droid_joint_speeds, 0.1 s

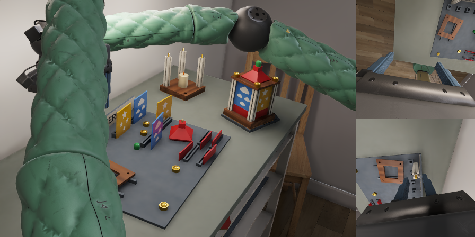R joints 111 -4 -111 52 -60 86 -54, 927 206 174, 0 0 -100, 96 26 0, 35. L joints 119 59 -90 105 111 -109 49, 686 363 340, 0 0 -100, 0 -100 0, 110. Torso joints 530. Base. Camera 216 852 709, 42 -77 -48, -85 -52 8

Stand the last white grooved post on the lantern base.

[-0.10, 0.00, -0.02, 0.05, -0.07, -0.08, -0.05, 0.69, 0.00, 0.00, 0.00, 0.00, 0.00, 0.00, 0.00, 0.00, 0.000, 0.000, 0.000, 0.00]
